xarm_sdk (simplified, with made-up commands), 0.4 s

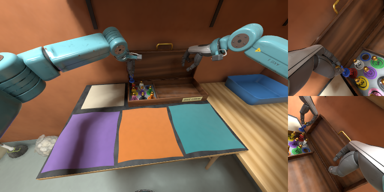R 644 -246 199, 26 15 -95, 83 48 30, 11, tips 15 28 124, 16 65 125, 7 44 74. L 677 42 151, 9 -1 -100, -98 18 -9, 7, tips 15 -35 124, 21 -58 126, 4 -58 125. Base. Head -3 43. Camera 184 -4 427, 73 -4 -68, -5 -100 0
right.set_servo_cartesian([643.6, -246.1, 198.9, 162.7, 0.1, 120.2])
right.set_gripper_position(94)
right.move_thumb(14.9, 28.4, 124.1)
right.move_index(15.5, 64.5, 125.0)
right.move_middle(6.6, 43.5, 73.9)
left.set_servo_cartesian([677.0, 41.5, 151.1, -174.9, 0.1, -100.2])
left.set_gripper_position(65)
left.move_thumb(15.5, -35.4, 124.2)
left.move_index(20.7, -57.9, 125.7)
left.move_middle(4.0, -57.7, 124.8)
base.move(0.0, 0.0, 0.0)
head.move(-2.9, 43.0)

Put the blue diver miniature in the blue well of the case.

right.set_gripper_position(96)
right.move_thumb(14.9, 28.5, 124.1)
right.move_index(15.2, 64.1, 125.0)
right.move_middle(6.6, 43.7, 73.2)
left.set_servo_cartesian([695.7, -28.6, 145.9, -174.7, 0.1, -100.2])
left.set_gripper_position(0)
left.move_thumb(16.9, -42.6, 122.2)
left.move_index(20.2, -51.1, 123.5)
left.move_middle(4.3, -56.6, 123.9)
base.move(0.1, 0.0, 0.0)
head.move(-2.9, 42.8)
